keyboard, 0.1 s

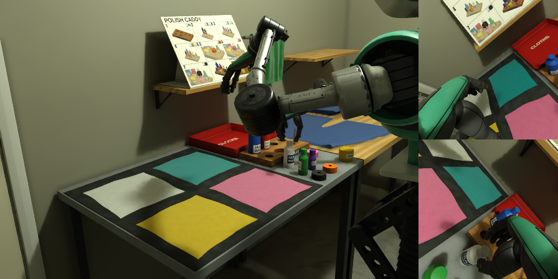R 290 446 1387, 0 100 0, -92 0 39, 38, tips 15 21 124, 21 73 126, 4 74 125, -12 74 122, -28 77 110. L 107 229 1216, 0 100 0, 74 0 -67, 96, tips 15 12 123, 21 -106 124, 4 -106 125, -12 -107 122, -28 -104 102. Base. Camera 1365, -1 30 95, 100 3 0

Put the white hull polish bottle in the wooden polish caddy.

R> f5 x8
